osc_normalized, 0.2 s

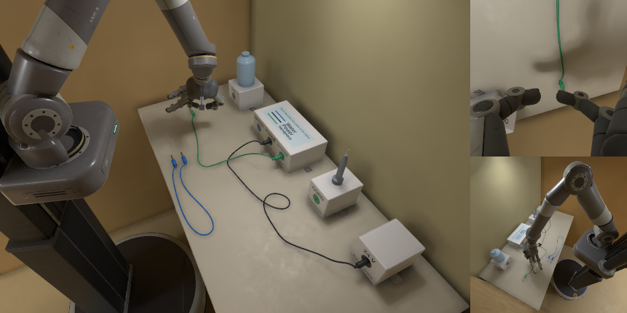R 391 401 109, -9 35 -93, -99 10 13, 24, tips 0 -25 158, 30 125 157, 0 22 160, -30 125 157. Base. Camera 441 -551 816, 5 69 -72, 99 -11 -3

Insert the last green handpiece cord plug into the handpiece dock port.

[-0.125, 0.227, -0.008, -0.057, -0.083, 0.146, 0.69, 0.000, 0.000, 0.000, 0.000, 0.000, 0.000, 0.000, 0.000, 0.000, 0.000, 0.000, 0.000, 0.000, 0.000, 0.000]
